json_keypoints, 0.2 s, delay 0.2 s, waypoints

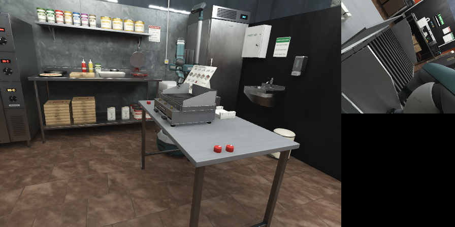R 587 556 985, 32 -2 -95, 41 90 12, 0, tips 15 36 124, 16 52 126, 7 45 63. Base. Camera 1655 1657 1205, -64 -71 -29, -75 66 6
{"arm": {"points": [549.0, 558.0, 1098.3, 583.1, 547.0, 983.3, 591.3, 565.1, 985.8], "thumb": [14.7, 35.8, 123.6], "index": [16.4, 52.5, 125.9], "middle": [6.6, 44.6, 63.0]}, "base": [0.0, 0.0, 0.000]}

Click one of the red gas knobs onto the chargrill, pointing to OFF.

{"arm": {"points": [549.2, 557.0, 1098.3, 582.3, 544.1, 983.0, 592.6, 566.6, 986.1], "thumb": [15.2, 32.4, 124.6], "index": [15.8, 61.3, 125.4], "middle": [6.6, 44.4, 69.3]}, "base": [0.1, 0.0, -0.001]}
